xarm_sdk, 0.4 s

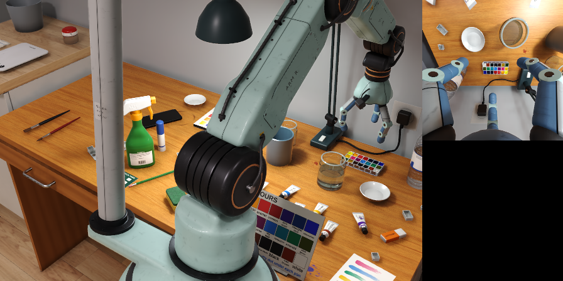R 556 -81 927, 1 0 -100, 53 85 1, 97, tips 0 -56 147, 48 28 147, -49 28 147. Base. Camera -567 -359 1615, 68 48 -56, 57 -82 -1
arm.set_servo_cartesian([555.5, -80.7, 927.0, 179.7, 0.5, 147.7])
arm.set_gripper_position(578)
arm.move_thumb(0.0, -55.9, 146.6)
arm.move_index(48.5, 28.4, 147.0)
arm.move_middle(-49.1, 28.4, 146.9)
base.move(0.0, 0.0, 0.0)

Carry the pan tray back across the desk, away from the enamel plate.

arm.set_servo_cartesian([484.0, -96.2, 958.8, 179.9, -0.3, 147.7])
arm.move_thumb(0.0, -56.1, 146.0)
arm.move_index(48.3, 28.4, 147.0)
arm.move_middle(-49.0, 28.5, 147.0)
